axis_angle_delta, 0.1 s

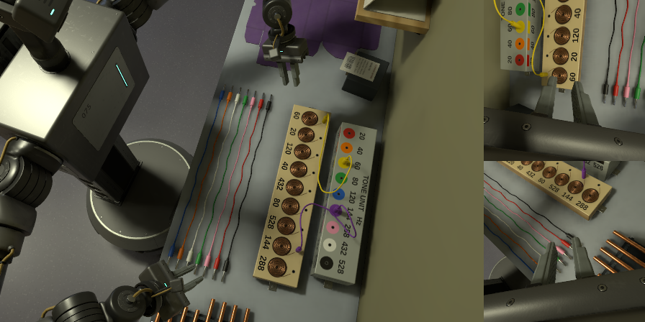R 477 -300 212, 38 55 -74, 82 -57 0, 22. L 530 275 224, 38 -30 -88, -91 6 -41, 22. Base. Camera 606 -332 1138, -12 34 -93, 94 35 0

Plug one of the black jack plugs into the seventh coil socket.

right position: 0.0 -0.1 0.0; rotation: 0.90 -0.40 0.15 0.1
left position: 0.0 -0.1 0.0; rotation: 0.99 -0.12 0.11 0.1
base: 0.0 0.0 -3.9
